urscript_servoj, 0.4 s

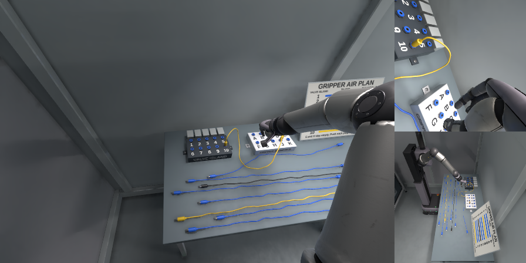R joints 139 25 -11 96 23 -1 -68, 559 -352 167, 4 -29 -96, 98 18 -1, 11, tips 13 23 104, 12 56 105, 5 37 62, -8 34 55. Torso joints 823. Base. Camera 131 -11 678, 69 -7 -72, -11 -99 0
servoj([2.4296, 0.4323, -0.1891, 1.6738, 0.4093, -0.0089, -1.1880])
rq_move(222)
set_thumb([0.013, 0.023, 0.104])
set_index([0.012, 0.056, 0.105])
set_middle([0.005, 0.037, 0.062])
set_ring([-0.008, 0.034, 0.055])
set_torso([0.823])
set_base([0.000, 0.000, 0.0000])

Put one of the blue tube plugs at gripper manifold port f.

servoj([2.4291, 0.4442, -0.1894, 1.6693, 0.4048, -0.0117, -1.1930])
set_middle([0.005, 0.036, 0.062])
set_base([-0.005, -0.020, 0.0001])
